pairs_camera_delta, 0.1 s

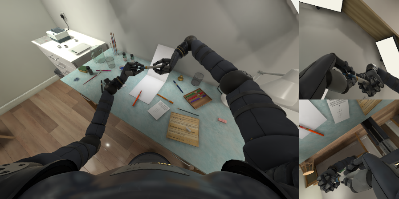R 32 -188 573, -100 6 5, 7 99 11, 5, tips 14 36 124, 23 54 124, 6 59 125, -10 43 56, -22 42 51. L -45 -183 578, 100 -8 -5, 7 99 -9, 3, tips 21 -35 123, 25 -55 127, 6 -51 124, -10 -40 61, -20 -36 57. Base. Head 0 55. Camera 699, 0 -57 -82

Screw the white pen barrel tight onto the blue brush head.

R: position x=+0 y=+0 z=+0 rotation rx=-1.8 ry=+0.2 rz=+0.2 grip=-5 thumb thumb_x=+5 thumb_y=+15 thumb_z=-5 index index_x=-1 index_y=-5 index_z=-2 middle middle_x=-1 middle_y=-11 middle_z=-5 ring ring_x=+0 ring_y=-1 ring_z=+0 little little_x=+0 little_y=+0 little_z=+0 | L: position x=-1 y=+0 z=+0 rotation rx=+1.6 ry=-0.2 rz=+0.2 grip=-3 thumb thumb_x=-5 thumb_y=-12 thumb_z=-4 index index_x=-3 index_y=+10 index_z=-4 middle middle_x=+0 middle_y=+4 middle_z=-2 ring ring_x=+0 ring_y=+0 ring_z=+0 little little_x=+1 little_y=+0 little_z=+0 | base forward=+0 left=+0 turn_left=+0.0
